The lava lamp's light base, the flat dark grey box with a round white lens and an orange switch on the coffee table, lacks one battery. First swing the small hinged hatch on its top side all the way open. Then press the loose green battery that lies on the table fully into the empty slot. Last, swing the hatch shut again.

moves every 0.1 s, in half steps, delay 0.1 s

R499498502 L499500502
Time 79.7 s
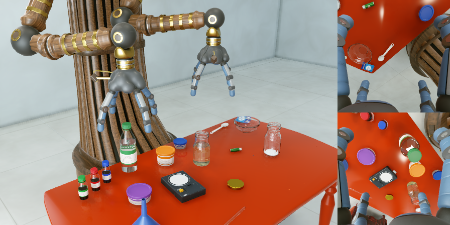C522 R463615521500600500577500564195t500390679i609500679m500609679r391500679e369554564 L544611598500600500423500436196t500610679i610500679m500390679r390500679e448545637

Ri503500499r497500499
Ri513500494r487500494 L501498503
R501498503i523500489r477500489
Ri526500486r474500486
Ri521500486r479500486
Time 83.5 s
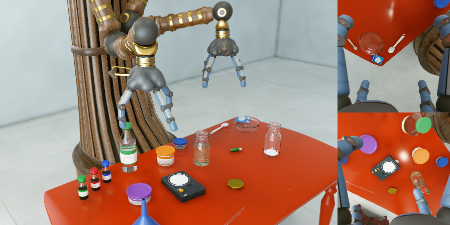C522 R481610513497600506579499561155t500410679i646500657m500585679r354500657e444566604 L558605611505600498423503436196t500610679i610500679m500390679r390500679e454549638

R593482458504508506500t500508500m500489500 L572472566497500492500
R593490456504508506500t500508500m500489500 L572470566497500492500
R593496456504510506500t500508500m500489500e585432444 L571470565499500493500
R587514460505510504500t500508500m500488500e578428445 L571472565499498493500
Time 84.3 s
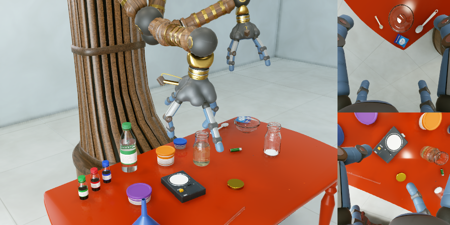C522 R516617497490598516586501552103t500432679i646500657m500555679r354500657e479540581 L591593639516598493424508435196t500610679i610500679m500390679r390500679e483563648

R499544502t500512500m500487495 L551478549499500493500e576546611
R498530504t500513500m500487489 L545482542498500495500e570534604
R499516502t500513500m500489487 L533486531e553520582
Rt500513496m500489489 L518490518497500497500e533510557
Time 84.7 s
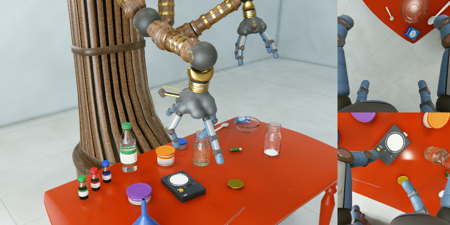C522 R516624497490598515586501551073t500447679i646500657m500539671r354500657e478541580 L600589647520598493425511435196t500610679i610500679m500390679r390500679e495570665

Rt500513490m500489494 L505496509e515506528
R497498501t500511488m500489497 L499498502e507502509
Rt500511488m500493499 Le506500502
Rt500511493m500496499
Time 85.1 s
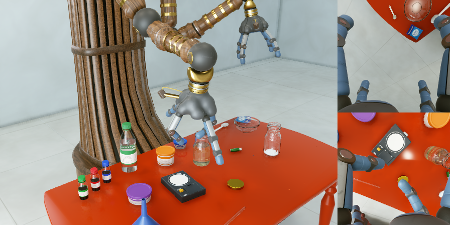C522 R516624497491598515586500551041t500465666i646500657m500526663r354500657e478541580 L602589649521597492425511435196t500610679i610500679m500390679r390500679e499571673

Rm500498500
Rt500505499
Rt500504500
R497496501t500497501m500498499 L496496500
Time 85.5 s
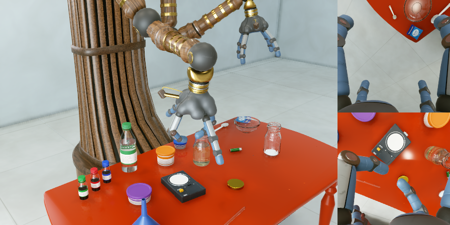C522 R516624497491598515586500551031t500473663i646500657m500524663r354500657e478542580 L602589649521597492425511435196t500610679i610500679m500390679r390500679e499571672

Rt500498501m500500499
Rt500503500m500501500
Rt500505499m500501500
hold
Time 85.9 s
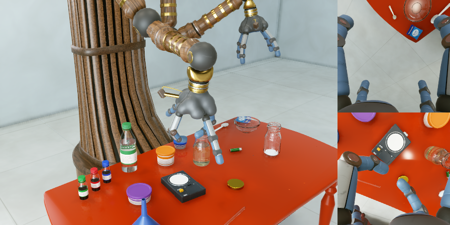C522 R516624497491598515586500551030t500474664i646500657m500524662r354500657e478542580 L602588649521597492425511435196t500610679i610500679m500390679r390500679e499571672

hold
R497504501 L497504501
R497518501e500514494 L497518501e503518503
R497532501e502532496 L497532501e507536505
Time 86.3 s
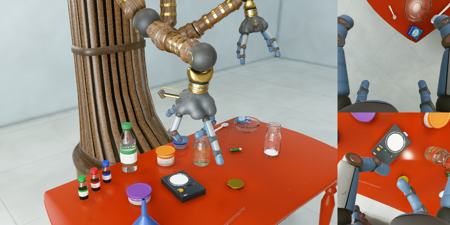C522 R516625497491598515586500551028t500476663i646500657m500524662r354500657e478542580 L602589649521597492425511435196t500610679i610500679m500390679r390500679e498571672

R497544501e500542496 L497544501e504544502
R500550500e499540493 L497552501e494540493
R497546501e499538493 L497546501e497540497
R497538501e500538494 L497538501e503540503
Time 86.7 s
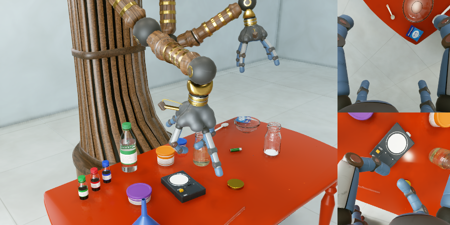C522 R516635497491598515586500551028t500476663i646500657m500524662r354500657e477550580 L602600649521597492425511435196t500610679i610500679m500390679r390500679e497579671

R499538502e502538494 L497538501e505540504
R499538502e502538494 L497538501e507542505
R497538501e502538494 L498538499e505542504
R498538499e502538494 L498538499e505542504
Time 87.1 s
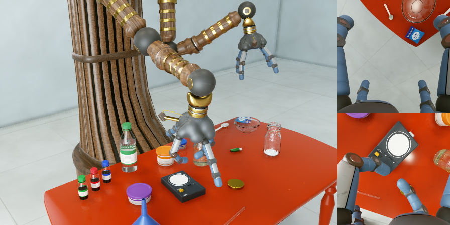C522 R516644497491598515586500551028t500476663i646500657m500524662r354500657e477559580 L602609649521597492425511435196t500610679i610500679m500390679r390500679e497588671

R500536500e502538496 L497536501e506542507
R499528502e503538497 L497528501e514544514
R497514501e503524499 L497514501e514530514
Le510510508
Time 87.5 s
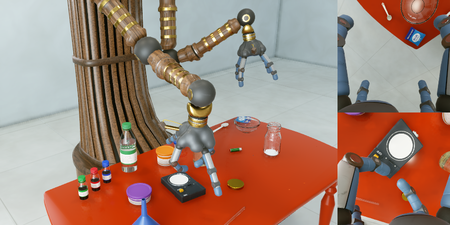C522 R515652497491598515586500551028t500476663i646500657m500524662r354500657e478569580 L602616649521597492425511435196t500610679i610500679m500390679r390500679e498599672

hold
hold
hold
R499504502
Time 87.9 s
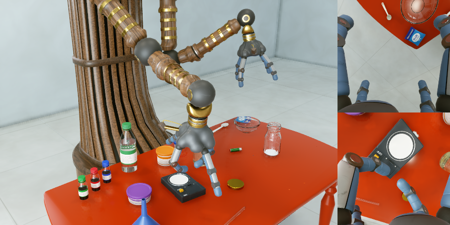C522 R515651497491598515586500551028t500476663i646500657m500524662r354500657e478569580 L602616649521597492425511435196t500610679i610500679m500390679r390500679e499599672

R497518503
R495536502
R492550503501498498500
R492556503
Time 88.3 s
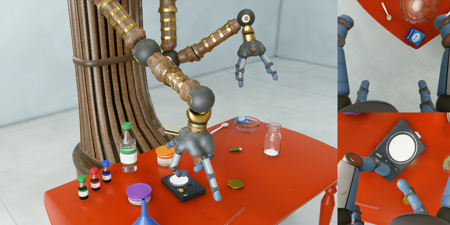C522 R515657497491598515586500552028t500476663i646500657m500524662r354500657e477570580 L602616649521597492425511435196t500610679i610500679m500390679r390500679e498599672

R494548504
R497534503
R497522501
R497516501
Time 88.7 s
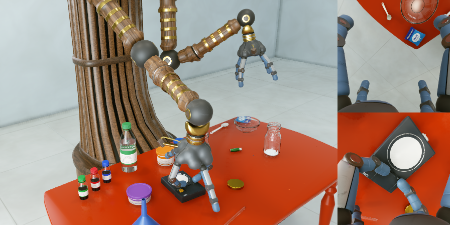C522 R514667498491598515585500552028t500476663i646500657m500524662r354500657e474571577 L602616649521597492425511435196t500610679i610500679m500390679r390500679e498599672

R500512500
R499514502m500500501
hold
Rt500499501i499500501m499499500r501500501 L498500499
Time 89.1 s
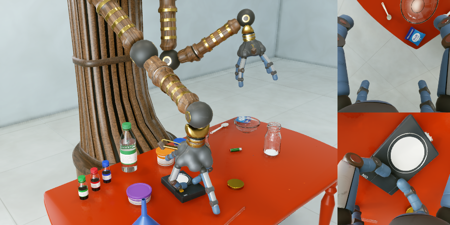C522 R515668497491599515585500552025t500478660i646500657m501522661r354500657e474570576 L602616649521597492425511435196t500610679i610500679m500390679r390500679e498599672

Rt500502500i494500505m499495498r506500505
Rt500505498i492500506m499491495r508500506
R497510503t500505498i492500506m499491495r508500506
Rt500509495i492500506m500486490r508500506
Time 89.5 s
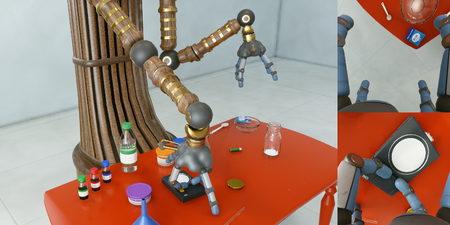C522 R515669497491599514585500552015t500482658i639500663m500517658r358500661e474571576 L602616649521597492425511435196t500610679i610500679m500390679r390500679e498599672

Rt500505498i493500505m500490494
Rt500506498i494500504m500490494
Ri495500504m500489494r507500505
Rt500507497i497500502m500488492r507500505
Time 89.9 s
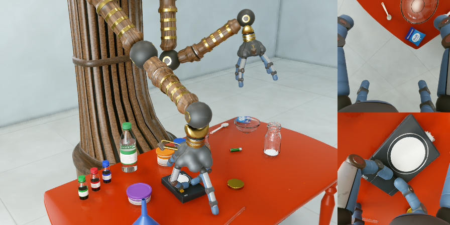C522 R515669497492599513585500552012t500484658i632500668m500515657r360500662e473571577 L602616649521597492425511435196t500610679i610500679m500390679r390500679e498599672

Rt500508496m500487491r507500505
Rt500509495m500486490
Rm500485490
Rt500510494i499500500m500484488r507500505
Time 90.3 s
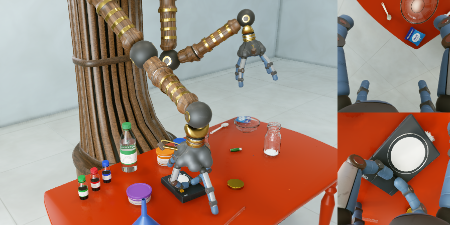C522 R515669497492599513585500552011t500484658i629500670m500515658r362500663e473571577 L602616649521597492425511435196t500610679i610500679m500390679r390500679e498599672

hold
R496506505t500511493i499500501m500482487
R497502503505500504500
R497498503509500506500t500512492i499500501m500480485r507500505
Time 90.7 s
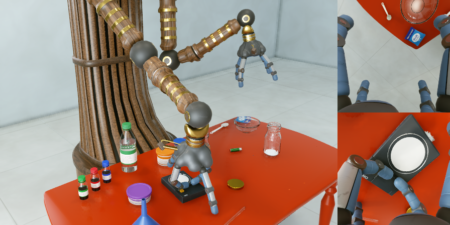C522 R515668497491599514585500552011t500485659i628500670m500515659r363500664e474571576 L602616649521597492425511435196t500610679i610500679m500390679r390500679e498599672

R497494503t500513490i498500501m500479483
R495490507507500503500t500515489i498500501m500478481r508500505
R493486508
R493482508t500516487i499500501m500476479r507500505
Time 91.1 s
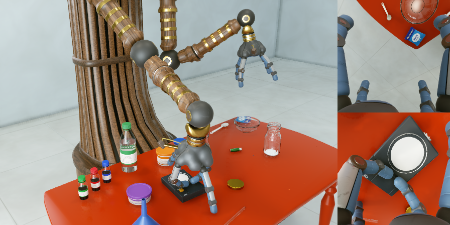C522 R514667498490598516585500552010t500485661i626500672m500515660r366500666e474570576 L602616649521597492425511435196t500610679i610500679m500390679r390500679e498599672

R494482509t500517486i496500502m500475478r506500504
R496482509t500516487i492500504m500477480r507500504e509494506
R494482509t500512490i491500504m500481485r508500505
R495482507t500514489i493500504m500479483r508500504
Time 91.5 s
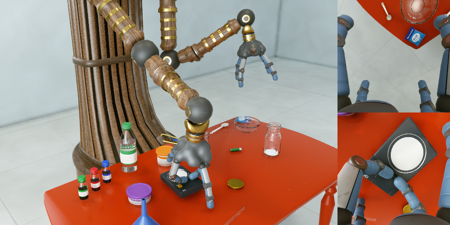C522 R513663499490598517585499552010t500485661i621500674m500515661r374500672e475571578 L602616649521597492425511435196t500610679i610500679m500390679r390500679e498599672

R496490505t500516486i496500502m500476479r508500504
Rt500519483m500473475r506500503
R497498501t500520482m500472473
Rt500521481i502500499m500470472r500500501
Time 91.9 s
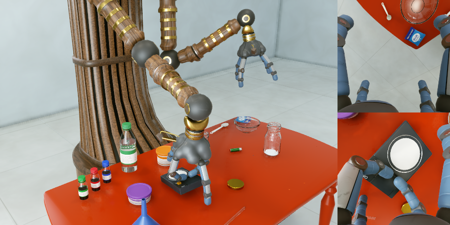C522 R513662500490598518585500552010t500485662i615500677m500514661r383500676e475571579 L602616649521597492425511435196t500610679i610500679m500390679r390500679e498599672

Rt500522480i503500498m500470471r498500499
Ri494500501r487500491
Ri474500509
Ri473500508r485500490
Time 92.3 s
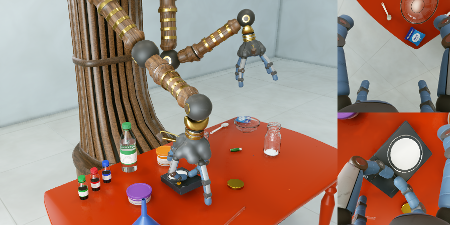C522 R513662500490598518585500552009t500485663i608500679m500514661r374500671e475571579 L602616649521597492425511435196t500610679i610500679m500390679r390500679e498599672

Ri473500506r486500490
Ri473500503
Ri473500502r494500495
Ri473500500
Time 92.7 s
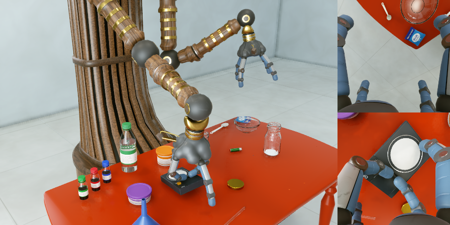C522 R513662500489598518585500552009t500485663i572500686m500514661r361500661e475571579 L602616649521597492425511435196t500610679i610500679m500390679r390500679e498599672

Ri479500498
hold
hold
R501502498
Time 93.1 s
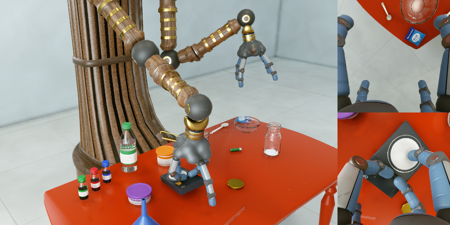C522 R513662500489598518585500552009t500485663i553500684m500514661r361500661e475571579 L602616649521597492425511435196t500610679i610500679m500390679r390500679e498599672

R502508496
R502508496498500499500i492500496
R500506496
R499506497496500498500i494501497m500469469
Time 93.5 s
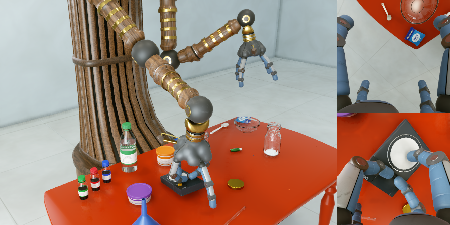C522 R513664499489598517585500552009t500486662i550500683m500515662r361500661e475570578 L602616649521597492425511435196t500610679i610500679m500390679r390500679e498599672

R500506500497500497500i497501499
R500506500495500496500i498501500
R499508497
R498510499493500495500
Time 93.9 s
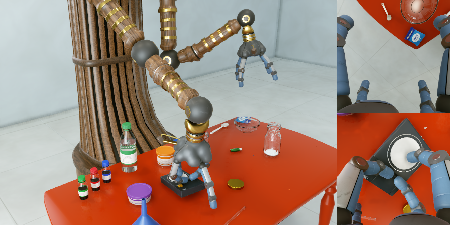C522 R514664499490598517585500552009t500486662i550500681m500515662r361500661e475571578 L602616649521597492425511435196t500610679i610500679m500390679r390500679e498599672

R498512499
hold
R500504500493500495500
R500500500490500494500
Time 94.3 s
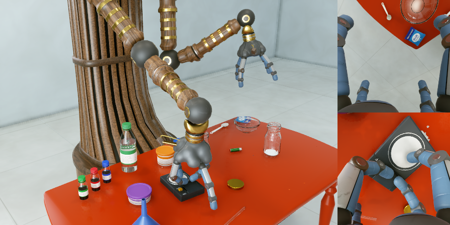C522 R514665499491598515585500552009t500486662i550500681m500515663r361500661e474571578 L602616649521597492425511435196t500610679i610500679m500390679r390500679e498599672

R500494500486500492500
R498492499483500489500i497500500
R498492499483500489500i496500500
R498492499483500489500
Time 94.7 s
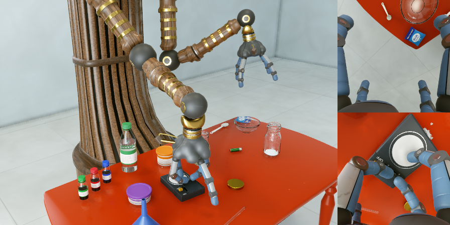C522 R514663498497600506585500552009t500486663i550500681m500515663r361500661e472576585 L602616649521597492425511435196t500610679i610500679m500390679r390500679e498599672

R501492498486500492500
R501494498500500500500
R502496496514500508500
R502496496520500510500
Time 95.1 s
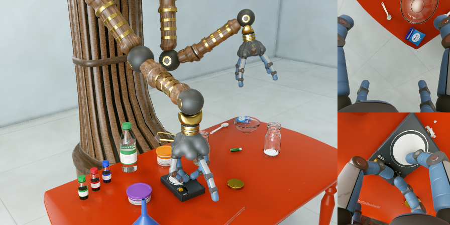C522 R515662497497600504585500552009t500486662i547500681m500515663r361500661e471577587 L602616649521597492425511435196t500610679i610500679m500390679r390500679e498599672

R501498498519500512500
R498498499
R498496499504500502500
R497498501
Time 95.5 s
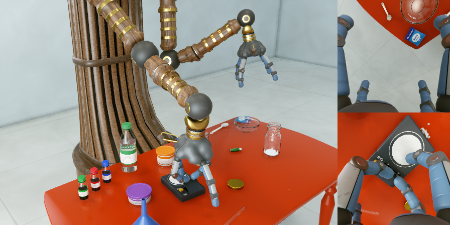C522 R515662497492599513585500552009t500486662i547500681m500515663r361500661e474572580 L602616649521597492425511435196t500610679i610500679m500390679r390500679e498599672

hold
hold
hold
hold
